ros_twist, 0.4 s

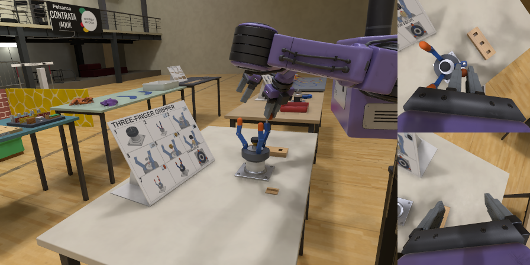R 485 -357 1044, 49 -12 -86, 34 -88 32, 94. L 339 -115 1009, 29 -39 -87, -80 -60 0, 15. Base. Camera 273 900 1242, 31 -91 -28, -95 -31 -5

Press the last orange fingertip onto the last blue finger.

right_twist: {linear: {x: 0.000, y: 0.000, z: 0.000}, angular: {x: 0.00, y: 0.00, z: 0.00}}
right_gripper: {position: 0.094}
left_twist: {linear: {x: 0.027, y: -0.037, z: -0.011}, angular: {x: 0.00, y: 0.00, z: 0.00}}
left_gripper: {position: 0.000}
cmd_vel: {linear: {x: 0.000, y: 0.000}, angular: {z: 0.000}}
